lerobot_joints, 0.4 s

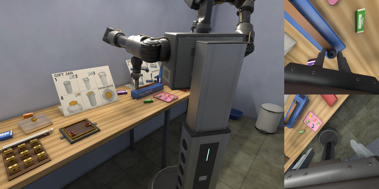R joints 142 26 -90 121 -83 52 -172, 354 -157 478, 0 0 -100, 0 -100 0, 110. L joints 101 34 -123 108 -62 2 51, 495 271 104, 0 0 -100, -94 34 0, 34. Torso joints 783. Base. Camera -757 459 563, 91 -17 -39, -18 -98 1
{"right_j1.pos": 142.1, "right_j2.pos": 26.4, "right_j3.pos": -89.9, "right_j4.pos": 121.5, "right_j5.pos": -83.3, "right_j6.pos": 51.7, "right_j7.pos": -171.5, "right_grip.pos": 100, "left_j1.pos": 101.5, "left_j2.pos": 34.4, "left_j3.pos": -122.6, "left_j4.pos": 107.6, "left_j5.pos": -62.5, "left_j6.pos": 1.6, "left_j7.pos": 50.8, "left_grip.pos": 31, "t1.pos": 782.5, "forward.pos": 0.0, "left.pos": 0.0, "turn_left.pos": 0.0}

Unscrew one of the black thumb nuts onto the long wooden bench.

{"right_j1.pos": 142.8, "right_j2.pos": 26.1, "right_j3.pos": -90.1, "right_j4.pos": 120.6, "right_j5.pos": -83.9, "right_j6.pos": 52.4, "right_j7.pos": -172.6, "right_grip.pos": 100, "left_j1.pos": 101.8, "left_j2.pos": 34.9, "left_j3.pos": -121.8, "left_j4.pos": 108.3, "left_j5.pos": -63.6, "left_j6.pos": 1.4, "left_j7.pos": 67.0, "left_grip.pos": 0, "t1.pos": 776.7, "forward.pos": 0.0, "left.pos": 0.0, "turn_left.pos": 0.0}
